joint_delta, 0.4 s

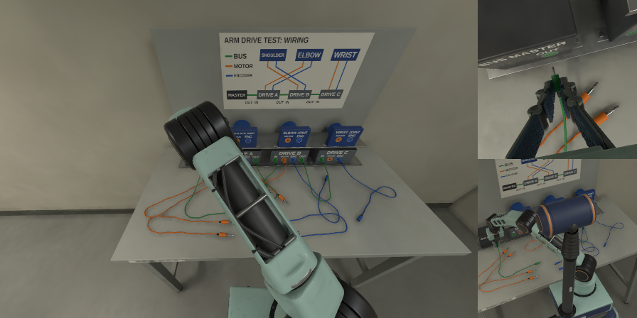R joints -48 51 -20 76 9 40 26, 598 357 60, 29 2 -96, 8 -100 0, 12. Torso joints 320. Base. Camera 3 139 663, 74 3 -67, 4 -100 0

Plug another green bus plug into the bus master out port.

R514514504468502520494488
